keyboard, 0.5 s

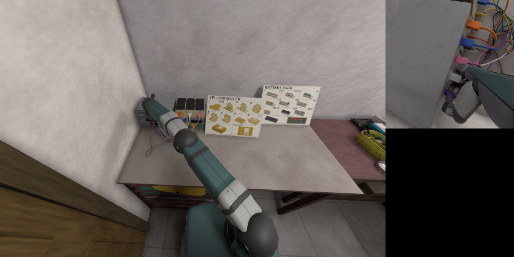R -335 614 703, -75 40 53, 47 88 -1, 0, tips 16 35 106, 19 56 108, 7 45 63. Base. Camera 757, 0 73 68, 100 0 0

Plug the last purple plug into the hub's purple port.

> w3 x1
